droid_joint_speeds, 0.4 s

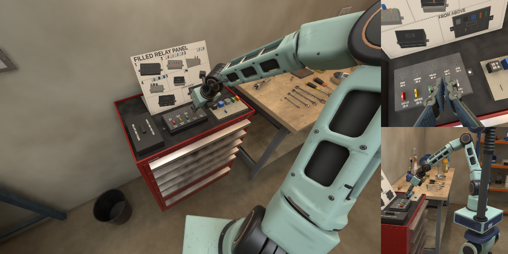R joints 35 35 60 117 123 -23 27, 560 174 97, 42 28 -86, 56 -83 1, 3. Torso joints 436. Camera -3 143 609, 65 6 -76, 9 -100 0

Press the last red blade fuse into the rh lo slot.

[-0.11, -0.01, -0.11, 0.02, -0.08, 0.07, 0.12, 1.00, 0.000]
